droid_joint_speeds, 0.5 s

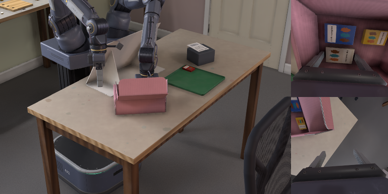R joints 14 32 3 80 -34 55 -46, 560 -385 1044, 18 -15 -97, 74 -63 23, 92. L joints -18 78 13 68 -42 51 14, 519 -68 820, 0 0 -100, -64 -77 0, 100. Torso joints 586. Base. Camera 1837 -1409 1897, -61 62 -50, 71 70 0

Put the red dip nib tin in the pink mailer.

[0.00, 0.00, 0.00, 0.00, 0.00, 0.00, 0.00, 0.17, 0.12, -0.37, 0.10, -0.02, 0.10, 0.34, -0.09, 0.09, 0.000, 0.000, 0.000, 0.000]
